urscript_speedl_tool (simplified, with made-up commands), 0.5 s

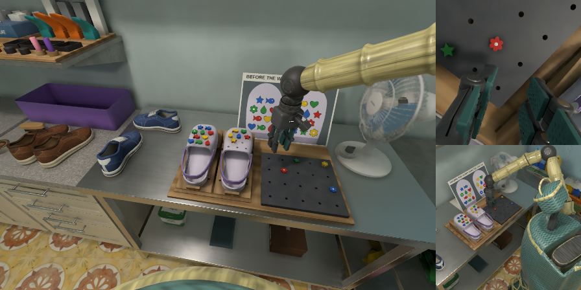R 218 464 519, 0 100 1, -97 0 -25, 35. Base. Camera 613, 0 67 74, 100 0 0

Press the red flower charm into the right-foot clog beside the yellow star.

speedl(in_tool([0.034, -0.052, 0.137, 0.00, 0.01, -0.09]), a=5)
rq_move(175)
set_base([0.000, 0.000, 0.000])
